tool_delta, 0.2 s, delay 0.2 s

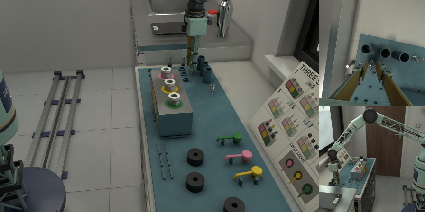R 160 654 1282, 0 100 0, 19 0 -98, 33. Base. Camera 716, 0 58 81, 100 0 0

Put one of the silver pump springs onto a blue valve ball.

R500500506500500500500 B500500500
